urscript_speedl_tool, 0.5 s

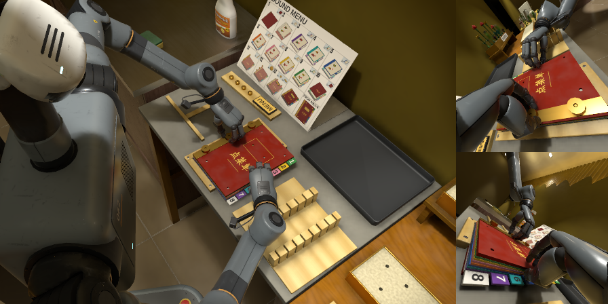R 74 1000 671, -1 77 64, -2 -64 77, 12, tips 17 32 124, 25 61 125, 6 61 124, -14 61 121. L -7 991 828, 0 100 1, -84 0 55, 15, tips 19 -32 122, 25 -62 123, 6 -64 123, -14 -42 57. Base. Camera 1042, -1 79 61, 100 1 0

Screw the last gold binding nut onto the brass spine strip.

speedl(in_tool([0.000, 0.000, 0.000, 0.00, 0.00, 0.00]), a=5) # right
rq_move(225) # right
set_thumb([0.000, 0.000, 0.000]) # right
set_index([0.000, 0.000, 0.000]) # right
set_middle([0.000, 0.000, 0.000]) # right
set_ring([0.000, 0.000, 0.000]) # right
speedl(in_tool([0.000, 0.000, 0.000, 0.01, -0.01, 0.83]), a=5) # left
rq_move(255) # left
set_thumb([-0.002, 0.000, 0.000]) # left
set_index([0.000, 0.000, 0.000]) # left
set_middle([0.000, 0.000, 0.000]) # left
set_ring([0.000, 0.000, 0.000]) # left
set_base([0.000, 0.000, 0.000])
